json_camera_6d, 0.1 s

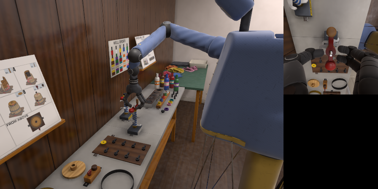R -53 91 1272, 1 94 35, 93 13 -36, 36, tips 0 -30 159, 15 28 160, -15 28 160. Base. Camera 736, -1 -93 -36
{"arm": {"position": [-0.053, 0.091, 1.272], "rotation": [0.378, -0.326, 0.866, 0.926, 0.127, -0.356], "gripper": 0.036, "thumb": [0.000, -0.030, 0.159], "index": [0.015, 0.028, 0.160], "middle": [-0.015, 0.028, 0.160]}, "base": [0.000, 0.000, 0.000]}

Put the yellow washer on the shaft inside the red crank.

{"arm": {"position": [-0.052, 0.073, 1.265], "rotation": [0.378, -0.326, 0.867, 0.926, 0.128, -0.356], "gripper": 0.036, "thumb": [0.000, -0.031, 0.159], "index": [0.015, 0.029, 0.160], "middle": [-0.015, 0.028, 0.160]}, "base": [0.000, 0.000, 0.000]}
